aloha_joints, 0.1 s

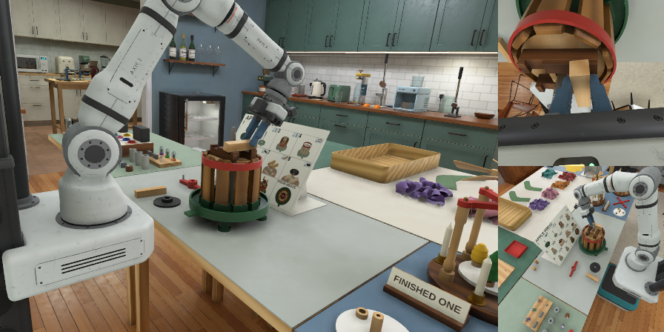R joints 10 23 98 1 89 -12, 471 -64 241, -50 11 -86, 0 -99 -13, 23. Torso joints 409. Base. Camera -151 -797 428, 63 73 -26, 77 -63 7
[0.167, 0.406, 1.708, 0.024, 1.560, -0.211, 0.21, 0.409, 0.000, 0.000, 0.000]

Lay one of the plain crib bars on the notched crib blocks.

[0.141, 0.399, 1.716, -0.015, 1.546, -0.158, 0.12, 0.409, 0.000, 0.000, 0.000]
